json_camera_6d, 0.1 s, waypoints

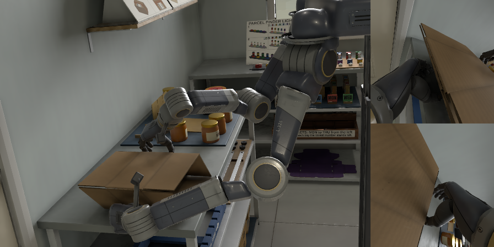R -81 92 1411, 23 70 68, -92 -6 38, 65, tips 14 7 124, 21 87 125, 4 87 125, -12 89 122, -28 90 109. L -137 240 1254, 34 10 94, 94 -6 -33, 67, tips 16 -6 124, 21 -88 126, 4 -88 125, -12 -89 122, -27 -91 109. Base. Camera 668, -11 -94 -33
{"right": {"position": [-0.081, 0.092, 1.411], "rotation": [-0.306, 0.712, -0.633, -0.924, -0.060, 0.378], "gripper": 0.065, "thumb": [0.014, 0.007, 0.124], "index": [0.021, 0.087, 0.125], "middle": [0.004, 0.087, 0.125], "ring": [-0.012, 0.089, 0.122], "little": [-0.028, 0.090, 0.109]}, "left": {"position": [-0.137, 0.240, 1.254], "rotation": [-0.025, -0.993, 0.115, 0.941, -0.062, -0.333], "gripper": 0.067, "thumb": [0.016, -0.006, 0.124], "index": [0.021, -0.088, 0.126], "middle": [0.004, -0.088, 0.125], "ring": [-0.012, -0.089, 0.122], "little": [-0.027, -0.091, 0.109]}, "base": [0.000, 0.000, 0.000]}

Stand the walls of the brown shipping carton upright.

{"right": {"position": [-0.083, 0.104, 1.405], "rotation": [-0.311, 0.712, -0.629, -0.921, -0.063, 0.384], "gripper": 0.065, "thumb": [0.015, 0.007, 0.124], "index": [0.021, 0.087, 0.125], "middle": [0.004, 0.087, 0.125], "ring": [-0.012, 0.089, 0.122], "little": [-0.027, 0.090, 0.109]}, "left": {"position": [-0.139, 0.241, 1.247], "rotation": [-0.031, -0.995, 0.092, 0.941, -0.060, -0.333], "gripper": 0.067, "thumb": [0.017, -0.006, 0.124], "index": [0.021, -0.088, 0.125], "middle": [0.004, -0.089, 0.126], "ring": [-0.012, -0.089, 0.122], "little": [-0.027, -0.091, 0.109]}, "base": [0.000, 0.000, 0.000]}
